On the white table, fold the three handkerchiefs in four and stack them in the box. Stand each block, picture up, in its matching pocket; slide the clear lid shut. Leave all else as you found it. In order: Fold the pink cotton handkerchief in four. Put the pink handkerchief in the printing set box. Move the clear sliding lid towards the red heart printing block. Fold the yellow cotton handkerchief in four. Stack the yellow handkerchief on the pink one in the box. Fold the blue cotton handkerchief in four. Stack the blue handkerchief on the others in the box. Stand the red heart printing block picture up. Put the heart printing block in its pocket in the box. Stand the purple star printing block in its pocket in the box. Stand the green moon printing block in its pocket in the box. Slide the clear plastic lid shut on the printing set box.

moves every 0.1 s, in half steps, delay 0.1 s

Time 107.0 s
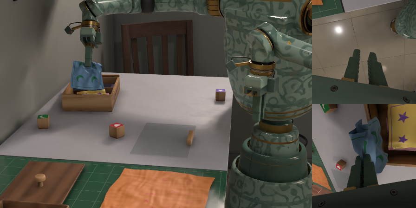C520 R438623694497588453505547588003e489575772 L570628576500600500554500584016e640591566

B505503508
B503501505
hold
hold
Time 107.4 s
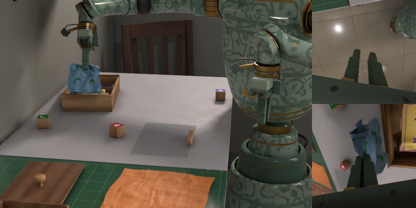C520 R437623686498588453503547588003e486575766 L573628572500600500552500586016e642591565

hold
hold
hold
hold
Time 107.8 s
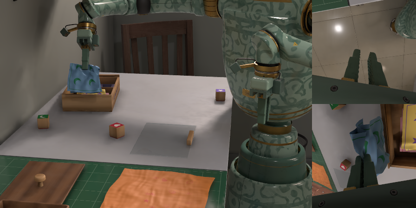C520 R437623686498588453503547588003e486575766 L572628572500600500552500586016e642591565

hold
hold
R502518520496500500490
R502536540491500500500
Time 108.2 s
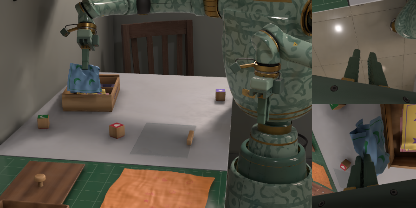C520 R437623687498588453503547588003e486576768 L572628572500600500552500586016e642591565

R502548561488500500500
R501552572487500501500
R503554579487500501500
R502552577491500500500
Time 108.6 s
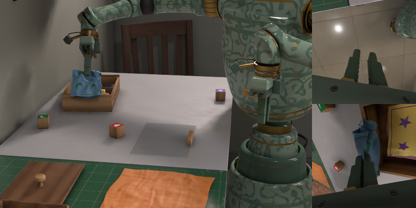C520 R437634700498584445503555584003e493577779 L572628572500600500552500586016e642591565

R502552570496500500500
R501554559
R501550543
R500546530
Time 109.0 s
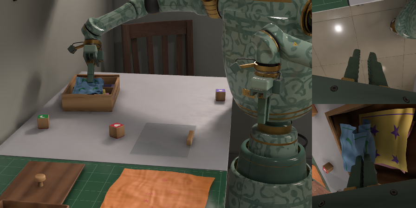C520 R438644713498582443503557582003e496577783 L572628572500600500552500586016e642591565

R503542517
R502536508
R502520503
R500506500
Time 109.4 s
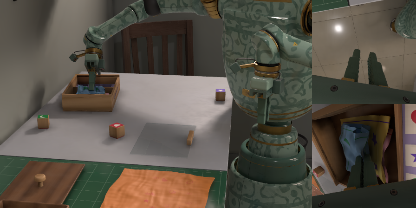C520 R438654717498582443503557582003e496580782 L572628572500600500552500586016e642591565

hold
hold
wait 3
R501494502498500501514
R501488502500500500500
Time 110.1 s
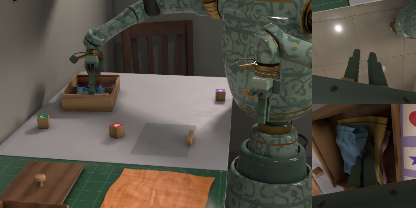C520 R438654717498582443503557582003e496580782 L572628572500600500552500586016e642591565

R502476508509500500500
R503466514518498499500
R504452519533498498500
R503444517546496500500
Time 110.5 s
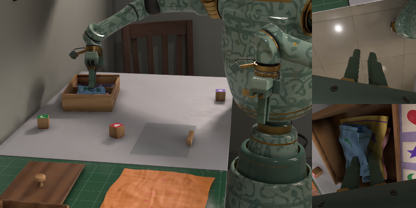C520 R438648719499587450502550587017e496577783 L572628572500600500552500586016e642591565

R502452508547476506500
R503468501538452511500
R503484496525430511500
R504494495516418512500
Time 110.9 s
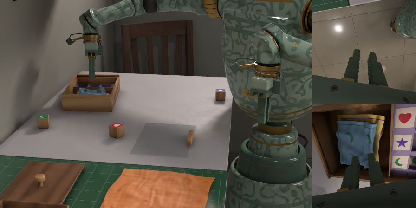C520 R439640720501597476485524596017e493576779 L572628572500600500552500586016e642591565

R506498494513414511500e485502476
R506500494513414511500e486498478
R505502493510416510500e490504483
R503504494510416510500
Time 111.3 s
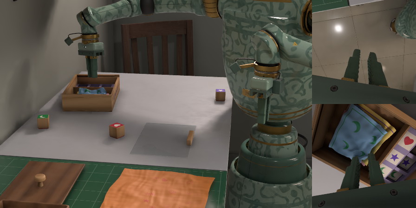C520 R439639719504599489425510565017e490577773 L572628572500600500552500586016e642591565

R503502494510420510500
R502500495510426510500
R503502496508444507500
R503502496505462504500
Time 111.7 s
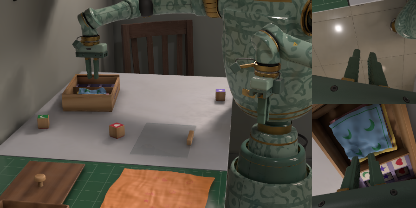C520 R440640718502600498402502520017e489578771 L572628572500600500552500586016e642591565

hold
R500498500501494502500
hold
hold
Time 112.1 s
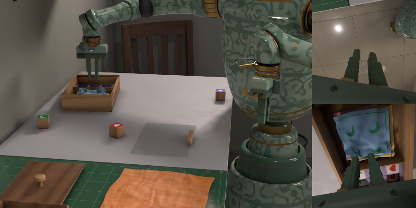C520 R440640717500600500400500502017e488579771 L572628572500600500552500586016e642591565

R500500500500502500540
R500500500500502500540
R501498502500500500536
R501498502
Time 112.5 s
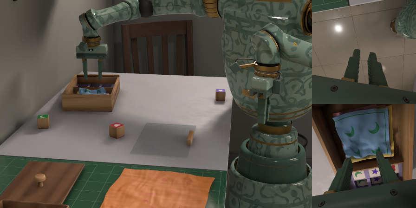C520 R440640717500600500400500503056e488579771 L572628572500600500552500586016e642591565

R500502500
R495522498
R490542499
R488550500
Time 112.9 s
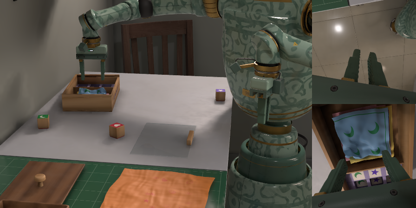C520 R439643717500600500400500503064e488581769 L572628572500600500552500586016e642591565

R490548503
R495544507
R500542509
R500538509
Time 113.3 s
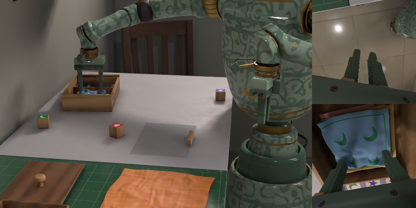C520 R437652718500600500400500503064e488584768 L572628572500600500552500586016e642591565

R500532509
R501518506
hold
hold
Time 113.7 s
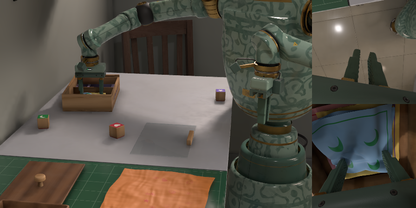C520 R437659719500600500400500503064e488586768 L572628572500600500552500586016e642591565

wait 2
R500496500500500500494
R500476500
R500454500
R503438501
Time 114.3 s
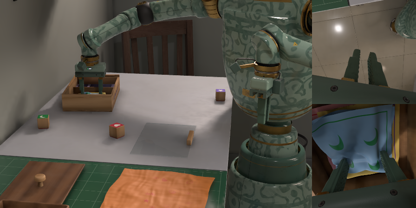C520 R437656719500600500400500503058e488584769 L572628572500600500552500586016e642591565

R504432495500502500500
R511432471500508500500
R523440439499514498500
R536462409499520498500e479492459
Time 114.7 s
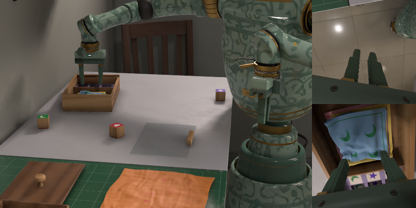C520 R438644717499600500400499505058e488581769 L572628572500600500552500586016e642591565

R543482392500524500500e474496441
R545492383502526499500
R545492383500528500500
R545492383500528500500
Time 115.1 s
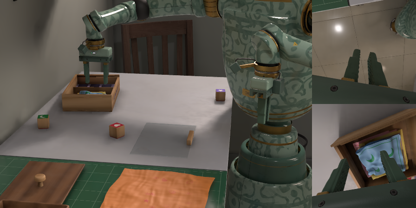C520 R448638692500600500403500524058e482580753 L572628572500600500552500586016e642591565

R545492383499526498500
R545494383499526498500
R547492382498528501500
R547492382498528501500
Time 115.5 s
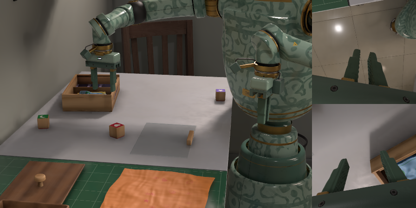C520 R457637667500600500410500543058e479580733 L572628572500600500552500586016e642591565

R545492383500526500500
R543494389500524500500
R539494398498524501500
R531494423498518501500
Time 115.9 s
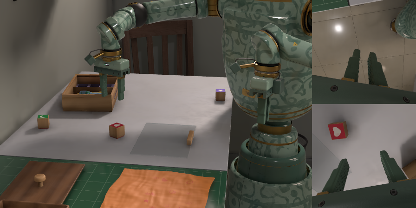C520 R465636645500600501418500558058e481579716 L572628572500600500552500586016e642591565

R520494450497512499500
R510496476
R502498492498502501500
hold
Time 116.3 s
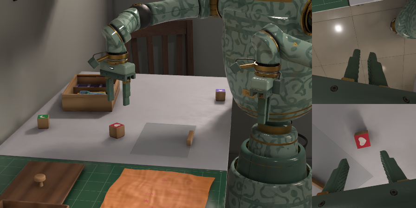C520 R470635633500600500424500566058e485578704 L572628572500600500552500586016e642591565

hold
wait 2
R499500503
hold
hold
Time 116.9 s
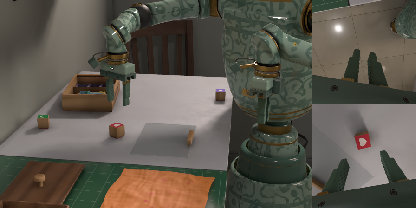C520 R470635633500600500425500566058e485578704 L572628572500600500552500586016e642591565

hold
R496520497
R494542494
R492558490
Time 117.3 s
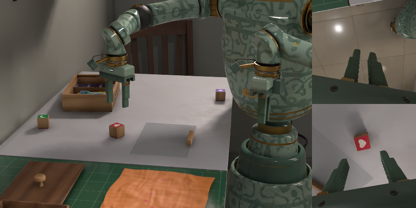C520 R469638633500600500425500566058e485579704 L572628572500600500552500586016e642591565

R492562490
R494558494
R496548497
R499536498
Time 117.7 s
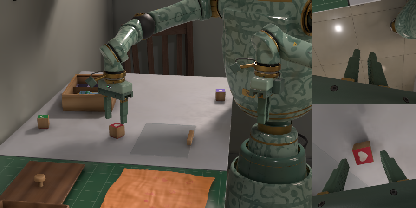C520 R468652631500600500425500566058e488587700 L572628572500600500552500586016e642591565

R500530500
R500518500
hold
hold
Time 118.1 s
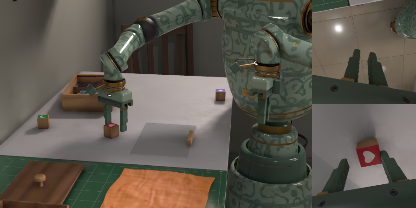C520 R467656631500600500424500566058e489589699 L572628572500600500552500586016e642591565

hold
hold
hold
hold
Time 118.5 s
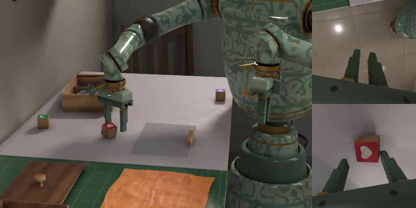C520 R467656631500600500424500566058e489589699 L572628572500600500552500586016e642591565

R503474501
R503448501
R503426505
R508420510
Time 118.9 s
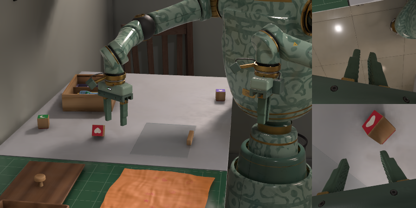C520 R468647631499600500425500566058e487585701 L572628572500600500552500586016e642591565

R510432513
R510454513
R507478508
R504492503
